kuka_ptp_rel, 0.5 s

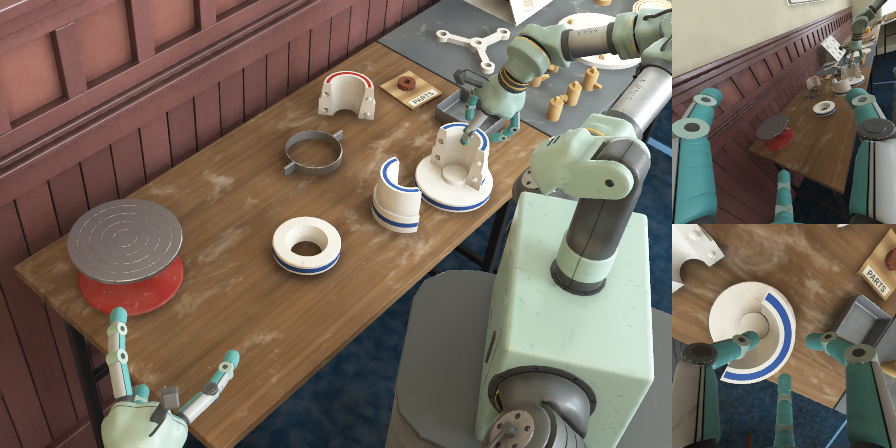R joints 55 132 -84 120 -98 50 -86, 161 -629 122, 28 -13 -95, -46 -89 -1, 61, tips 0 -40 146, 31 19 146, -34 21 146. L joints 45 40 -3 98 -89 96 -152, 496 197 347, 15 -99 -7, -98 -16 10, 142, tips 0 82 147, 71 -41 147, -71 -41 147. Torso joints 324. Base. Camera 212 762 1231, 11 -69 -72, -97 -22 6

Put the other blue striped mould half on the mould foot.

R: PTP_REL {A1 -1.90, A2 1.78, A3 5.20, A4 -0.25, A5 3.39, A6 4.02, A7 -2.73}
R: GRIP(57.5)
R: SET_thumb({thumb_x 0.0, thumb_y 4.5, thumb_z 0.1})
R: SET_index({index_x -2.8, index_y -2.4, index_z -0.1})
R: SET_middle({middle_x 5.6, middle_y -4.3, middle_z 0.0})
